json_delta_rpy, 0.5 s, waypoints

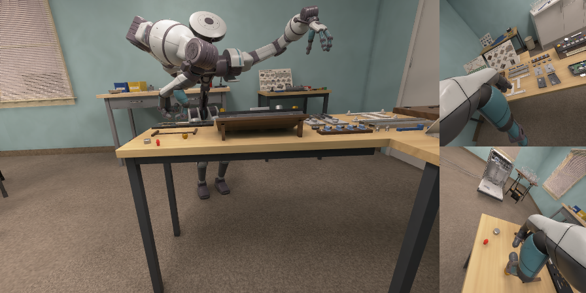R 834 -336 840, -5 -3 -100, -68 -73 6, 5, tips 24 40 133, 26 76 136, 9 54 93. L 520 573 1119, 0 0 -100, -100 0 0, 119, tips 22 14 152, 30 -130 154, 6 -130 154. Base. Camera 1592 -393 969, -91 27 -31, 30 95 -5

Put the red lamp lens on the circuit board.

{"right": {"position": {"x": 30.4, "y": -57.8, "z": -31.7}, "rotation": {"roll": -0.6, "pitch": -0.9, "yaw": 0.1}, "thumb": {"thumb_x": -0.1, "thumb_y": -0.4, "thumb_z": 0.0}, "index": {"index_x": -0.1, "index_y": 0.8, "index_z": -0.1}, "middle": {"middle_x": 0.0, "middle_y": 0.0, "middle_z": 0.2}}, "left": {"position": {"x": 0.3, "y": -0.1, "z": 0.0}, "rotation": {"roll": 0.0, "pitch": 0.1, "yaw": 0.0}}, "base": {"forward": 0.1, "left": 0.1, "turn_left": 0.0}}
